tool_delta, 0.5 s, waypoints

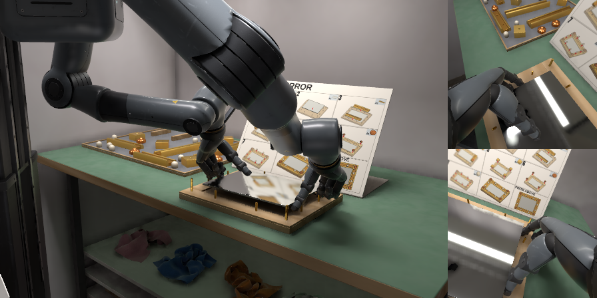R 206 360 945, -23 95 23, 70 0 71, 72, tips 18 -20 118, 28 95 126, 6 43 75, -13 40 67. L 20 340 1060, 56 83 1, 63 -41 -66, 66, tips 17 13 122, 28 -96 126, 6 -43 75, -13 -40 67. Base. Camera 393, 0 25 97, 100 -1 0

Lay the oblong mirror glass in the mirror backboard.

R496500499500500500497t498503501i500502500m500500500r500500500 L501497498500500500497t500500500i500505501m500500500r500500501 B500500500
